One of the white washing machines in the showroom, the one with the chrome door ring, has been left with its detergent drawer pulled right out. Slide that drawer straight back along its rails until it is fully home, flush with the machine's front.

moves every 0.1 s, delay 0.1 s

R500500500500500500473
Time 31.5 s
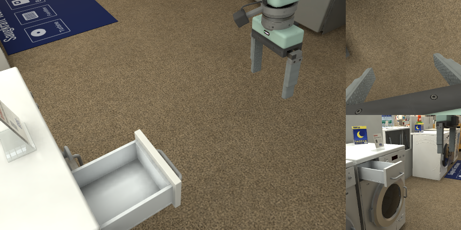C545 R562614394513599495461510591110e530544448

R499503496498500499500
R496508490495499498460
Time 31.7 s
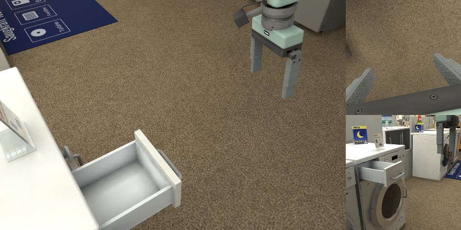C545 R562614394514599495461510591110e530544448

R494510488494499498460
R495508490495499498460
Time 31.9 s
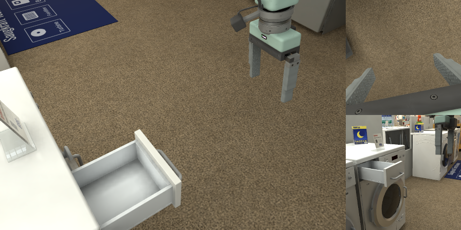C545 R561617392515598491460515591106e529546449

R496507492496499499460
R496507493496500499463
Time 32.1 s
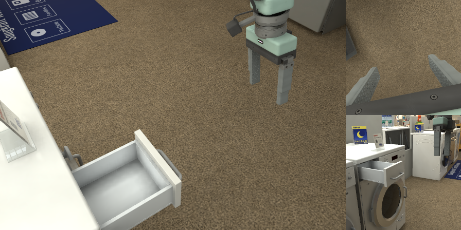C545 R560618390516598488460518590088e528548450

R496506493496500499500
R496506492496500499500
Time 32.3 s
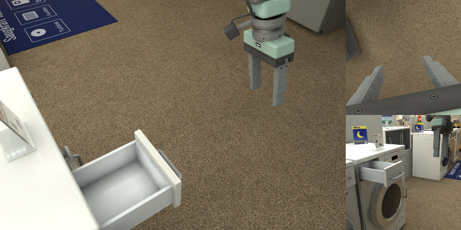C545 R559620388517597485460521589070e527549451

R494503487495501499500
R495502488495501499500
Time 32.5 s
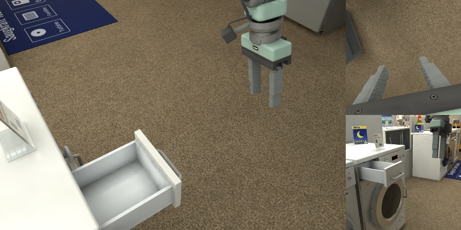C545 R558621386518597482460523589056e527550451

R496507494496499500472
R492516493494498501500e462569482
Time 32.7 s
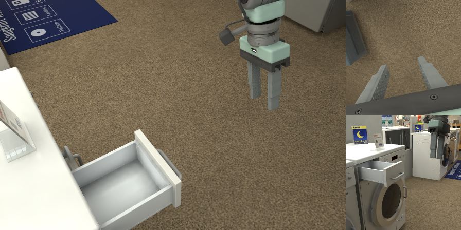C545 R557621384518596479461527588051e526553451

R487524489491497502500e452570480
R483531486489496503463e449564482
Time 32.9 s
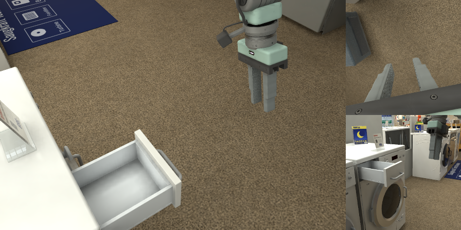C545 R556622382518595476461529588037e522562449

R476541486488495505500e446561484
R468547485488495507500e446560484
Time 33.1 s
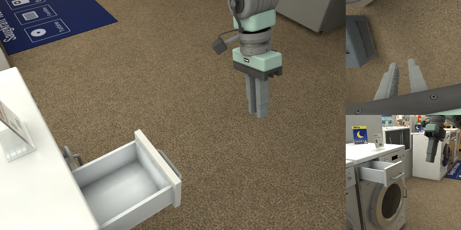C545 R552627378516593468459536584015e514572446

R462549489490495509500e451556488
R460545495494496509500e461544495
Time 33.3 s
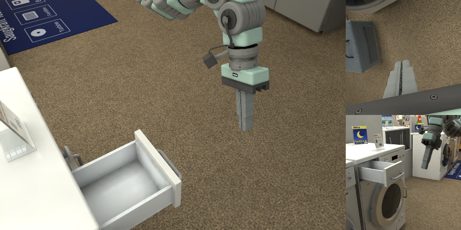C545 R545637375511591460453540579000e503584443

R461538499497497508500
R458538501499498509500e470530501
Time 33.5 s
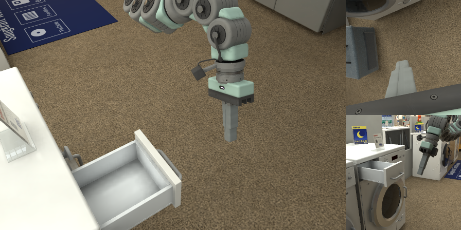C545 R537646374507590457448540576000e495594442

R458534500500498509500
R458531498501498508500
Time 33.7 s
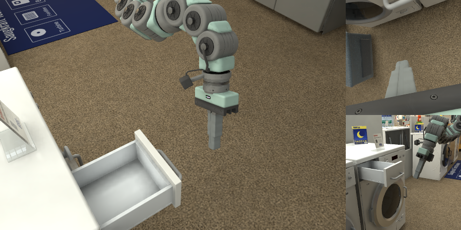C545 R528654374501590456445537575000e489600442

R458524492501498508500
R461515486501499507500
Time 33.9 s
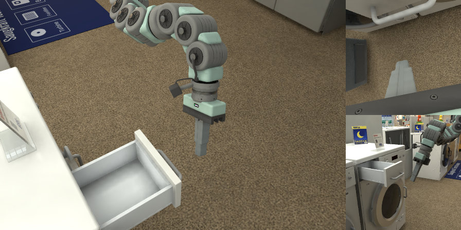C545 R518660374496590457441533574000e484605442

R469507484500499505500
R476502486
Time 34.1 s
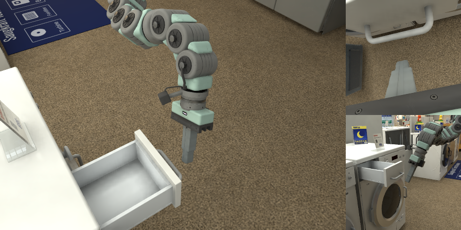C545 R511663370492590457439530574000e480606442

R481500489
R484499489
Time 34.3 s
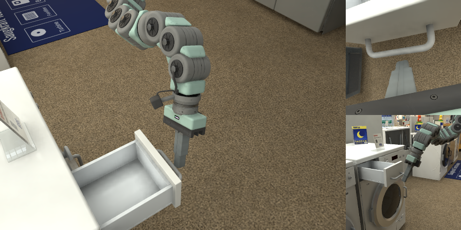C545 R506663367492590457438529573000e478606441

R482500488
R478501485
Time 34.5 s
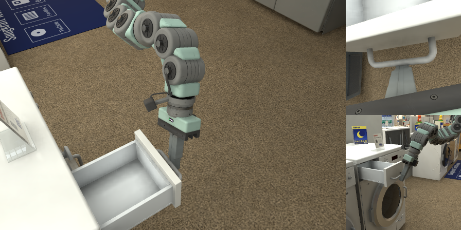C545 R503663365492590457438529573000e476605440

R471500481
R468499479e487500491
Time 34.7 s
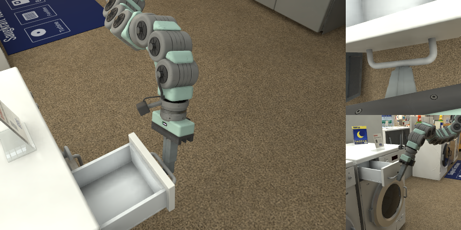C545 R498664362492590457438529573000e474605439

R466499479e486501491
R466499479e487501490
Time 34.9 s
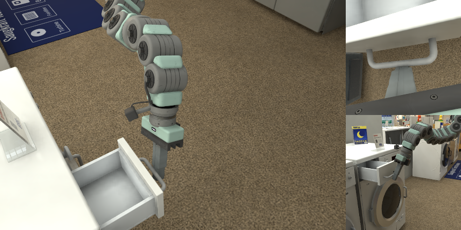C545 R492664357492590457438529573000e471605437

R466498478499501501500e489500491
R466498478
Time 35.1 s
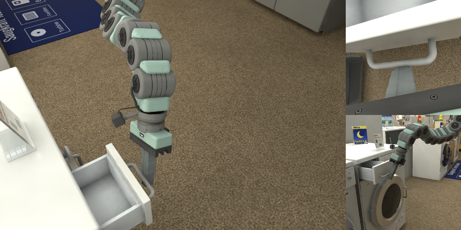C545 R485664353492590457438529573000e469605435

R466498478
R468498479499500501500
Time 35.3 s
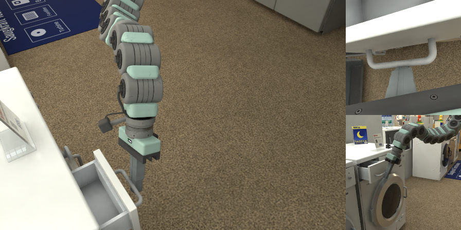C545 R478664348491590457438529573000e467605433

R472498483
R479498487499501502500
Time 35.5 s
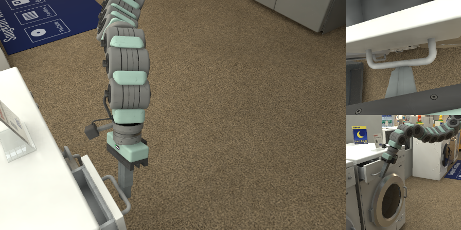C545 R472664344491590457438529573000e466603430

R486498492499501502500
hold
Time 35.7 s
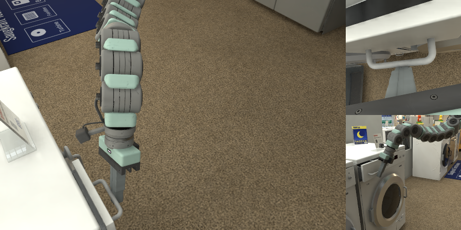C545 R468664342490590457438528573000e466602428

hold
hold
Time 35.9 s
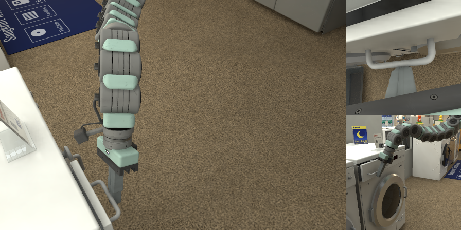C545 R468664342490589456438529573000e465602428

R498498498
R497498497
R495498496
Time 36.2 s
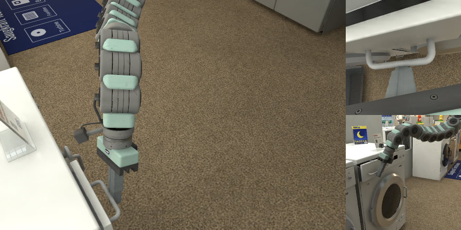C545 R468664342490589456438529573000e466602428

R495498496
R494498496
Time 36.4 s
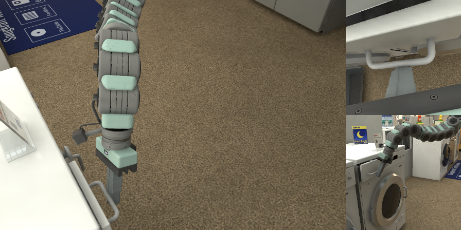C545 R467664341490589456438528573000e465601428

R494498495
R494498495
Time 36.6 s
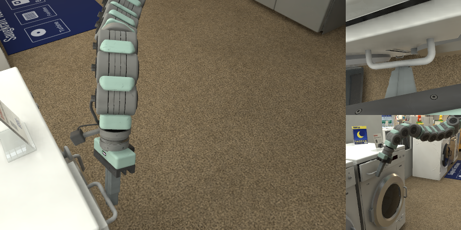C545 R466664341490589456438528573000e465601427

R494498496
R494498496
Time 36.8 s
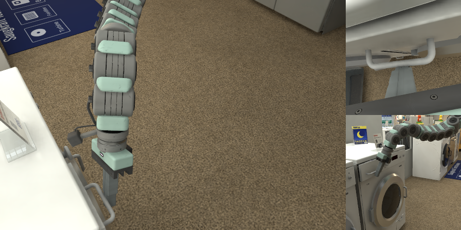C545 R465664340490589456438529573000e465600427

R494498496
R494499495
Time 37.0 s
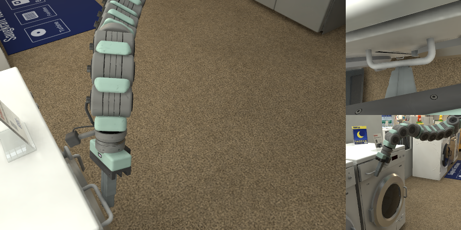C545 R464663339490589456438529573000e465600426

R492499495
R491498494
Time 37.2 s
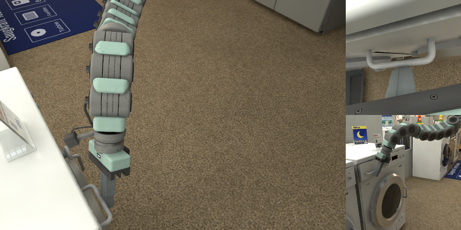C545 R464664339490589456438529573000e465600426

R489498493
R488498492
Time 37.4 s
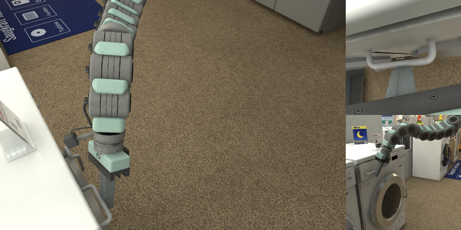C545 R463664339490590457438529573000e465599425

R486497491
R498498499
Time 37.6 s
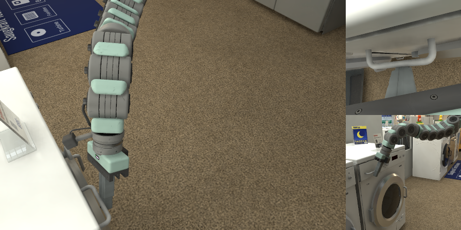C545 R463664338490590457438529573000e465599425

hold
R498498499500500500500
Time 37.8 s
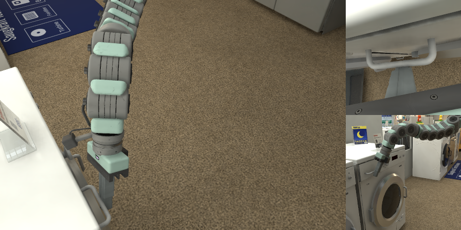C545 R463664338490589456438529573000e465599425

hold
hold
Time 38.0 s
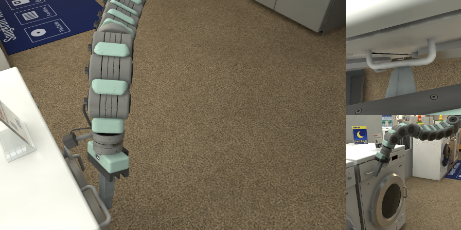C545 R463664338490589456438529573000e465599425

hold
R501497501499501500540
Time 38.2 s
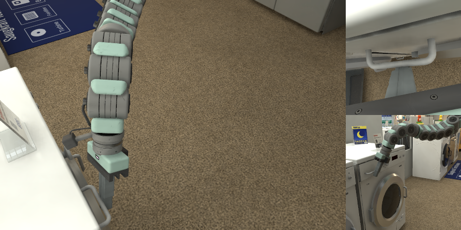C545 R463664338490590457438529573000e465599425

R507497505499501500540
R515496510500500500540
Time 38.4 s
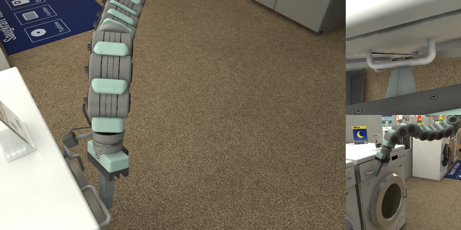C545 R463663339490589456439529573000e465600426

R522497514501500500540
R527492517500500500540
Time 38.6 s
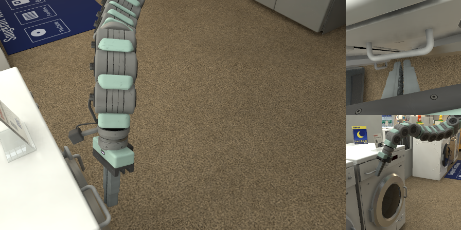C545 R467663341490589456438529573009e465601428

R531487519500500500540
R530484520500500499540
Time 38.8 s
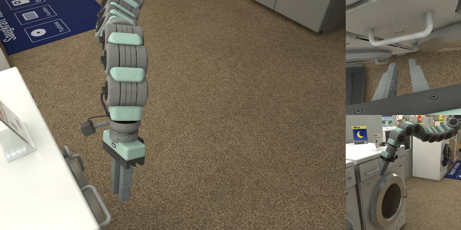C545 R473660345490589456438529573027e465602430

R529481518501500499540
R524480514501500499540
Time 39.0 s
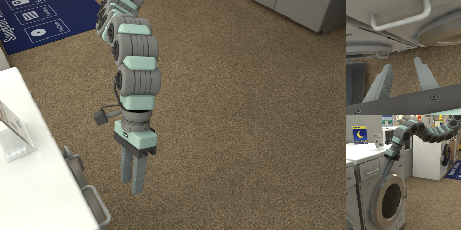C545 R479656349490589455439530573045e466602432

R520482512501500499540
R513485508500500500540
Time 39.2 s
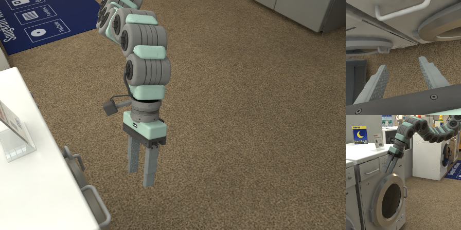C545 R484652352491589456439530573063e467601433

R508490506501501500540
R505494503501500500533
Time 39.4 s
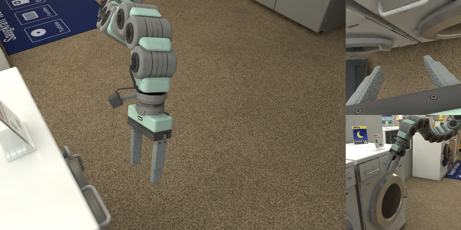C545 R486650354490589456439530573081e468599433

R503497500
hold
